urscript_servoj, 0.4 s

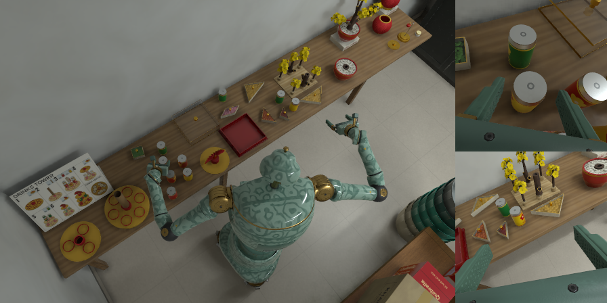R joints -28 71 53 123 -121 63 -7, 484 -460 316, 83 14 -54, 16 -99 0, 110. L joints -24 50 38 106 -117 61 -45, 426 530 114, 73 -17 -66, -22 -97 0, 70. Torso joints 286. Base. Camera -382 319 1942, 41 -9 -91, -13 -99 4
servoj([-0.4842, 1.2380, 0.9328, 2.1380, -2.1125, 1.0927, -0.1236]) # right
rq_move(0) # right
servoj([-0.4261, 0.8732, 0.6639, 1.8527, -2.0353, 1.0569, -0.7921]) # left
rq_move(92) # left
set_torso([0.286])
set_base([0.000, 0.000, 0.0000])

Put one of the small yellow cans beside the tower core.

servoj([-0.3043, 0.8611, 0.4835, 1.7460, -2.0558, 0.9550, -0.8033]) # left
set_base([0.000, 0.000, 0.0003])
